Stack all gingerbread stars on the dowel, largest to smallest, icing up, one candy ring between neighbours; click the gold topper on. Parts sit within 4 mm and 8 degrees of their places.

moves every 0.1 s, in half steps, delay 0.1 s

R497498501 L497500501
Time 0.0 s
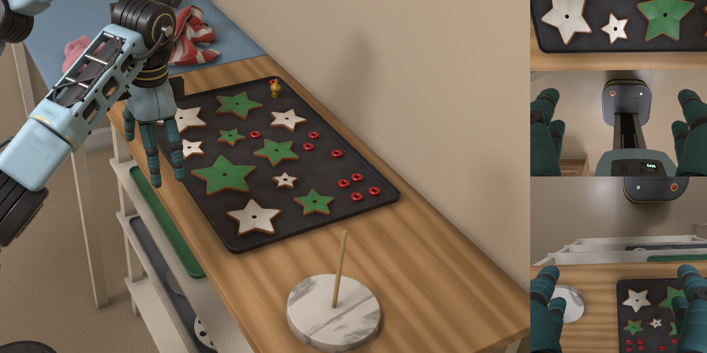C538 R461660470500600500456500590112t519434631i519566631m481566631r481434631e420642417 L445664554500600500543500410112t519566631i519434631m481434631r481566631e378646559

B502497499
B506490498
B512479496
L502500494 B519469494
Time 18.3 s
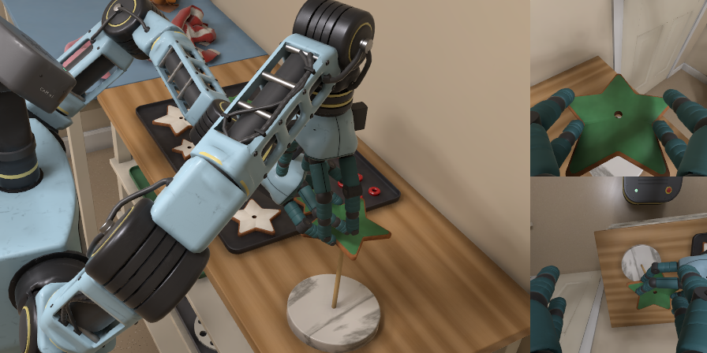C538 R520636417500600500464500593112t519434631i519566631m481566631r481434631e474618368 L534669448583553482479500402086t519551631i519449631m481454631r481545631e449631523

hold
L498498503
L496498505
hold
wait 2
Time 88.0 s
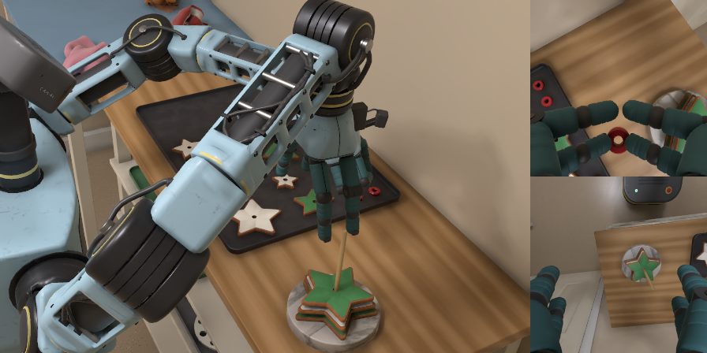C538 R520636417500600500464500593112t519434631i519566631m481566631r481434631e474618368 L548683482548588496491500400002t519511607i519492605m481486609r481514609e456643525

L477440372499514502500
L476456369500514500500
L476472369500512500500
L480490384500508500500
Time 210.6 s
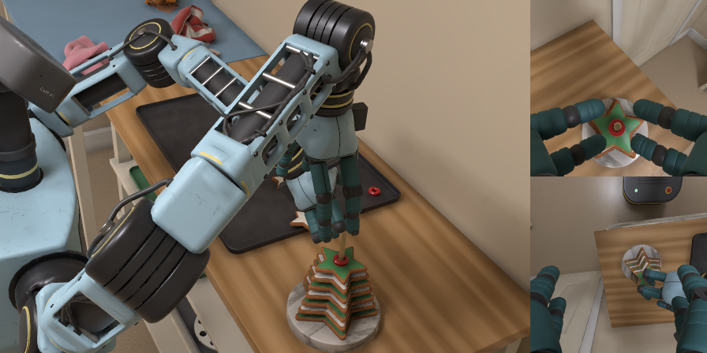C538 R520636417500600500464500593112t519434631i519566631m481566631r481434631e474618368 L539677447564575484479497402022t519519609i519481609m481481609r481519609e458641517

hold
L486478505t500508502i500492502m500492502r500508502
L471460508500498500500t500509504i500491504m500490504r500510504
L439454521498492499500e467462530
L416468534498486499500t500504502i500495502
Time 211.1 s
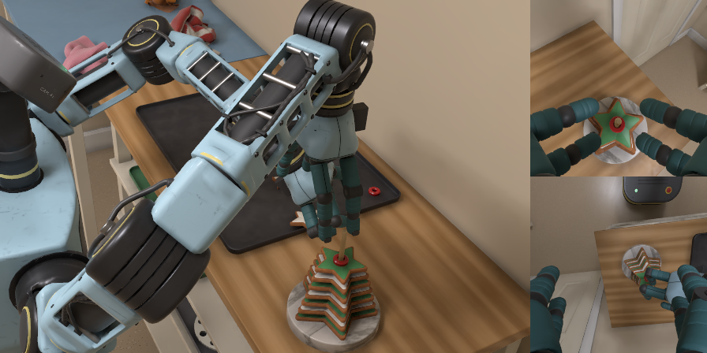C538 R520636417500600500464500593112t519434631i519566631m481566631r481434631e474618368 L537674448564575484480497402035t519526612i519475612m481475611r481525611e457640518

L421498558496474499500
L446528575496464499500
L476550585494456501500
L495562586494452501500
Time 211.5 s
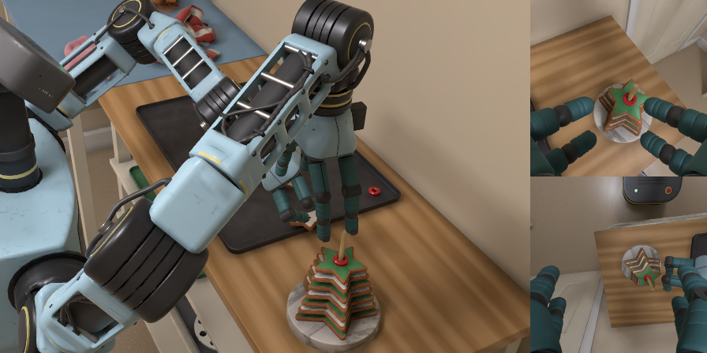C538 R520636417500600500464500593112t519434631i519566631m481566631r481434631e474618368 L526674457567574492493495400041t519528613i519472613m481472613r481528613e450635526

L503562582493450500500
L504562578494450498500
L505560576494450498500
L505560576494450498500
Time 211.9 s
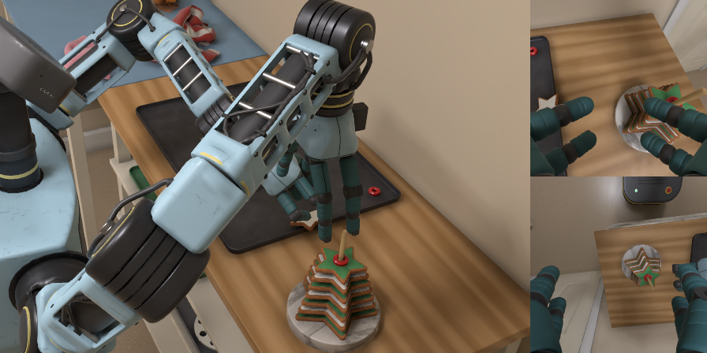C538 R520636417500600500464500593112t519434631i519566631m481566631r481434631e474618368 L527684470568573507520491402041t519528613i519471613m481472613r481529613e449636530

L506558575494450498500
L506558575494450498500
L506558575496450499500
L506560575496452499500e511516498
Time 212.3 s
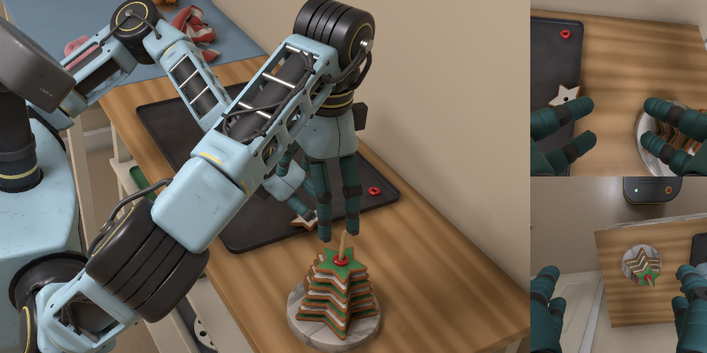C538 R520636417500600500464500593112t519434631i519566631m481566631r481434631e474618368 L528693482564573522545487412041t519528613i519471613m481472613r481529613e450638532

L505562576495452496500
L505562579495452496500
L506566582494450498500
L506568585494452498500
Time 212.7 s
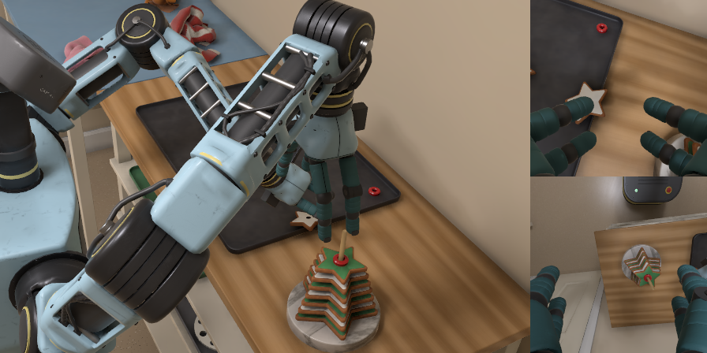C538 R520636417500600500464500593112t519434631i519566631m481566631r481434631e474618368 L530703494557573536566484427041t519528613i519471613m481472613r481529613e452641532

L507564580496460499500
L505556569497470498500
L501538548498482499500
hold
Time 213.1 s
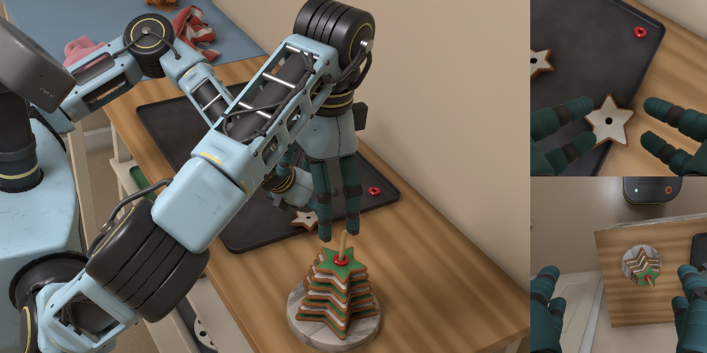C538 R520636417500600500464500593112t519434631i519566631m481566631r481434631e474618368 L531713507549574545580482443041t519528613i519471613m481471613r481529613e454646534

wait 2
L499500502
hold
L499502502
L498516499501500498500
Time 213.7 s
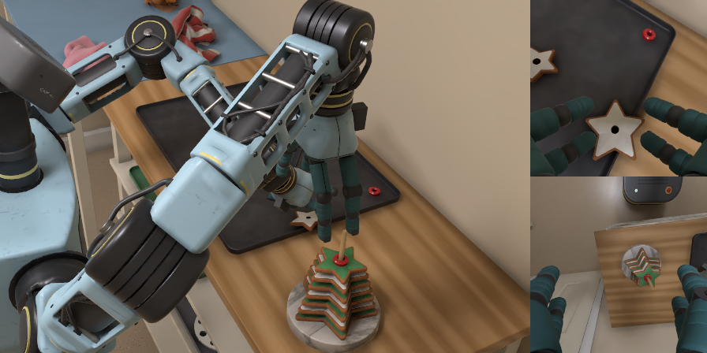C538 R520636417500600500464500593112t519434631i519566631m481566631r481434631e474618368 L531715509548574546581481445041t519528613i519471613m481471613r481529613e454648535

L497532498502500497500
L497540498
L497538498502500497500
L498526499
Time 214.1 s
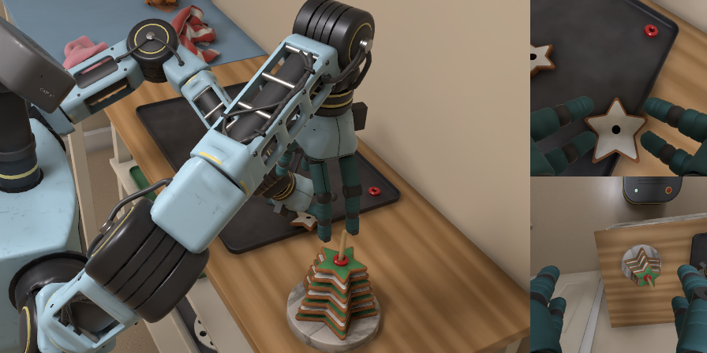C538 R520636417500600500464500593112t519434631i519566631m481566631r481434631e474618368 L531719509549573547581481445041t519528613i519471613m481471613r481529613e455649534

hold
L497504500
hold
hold
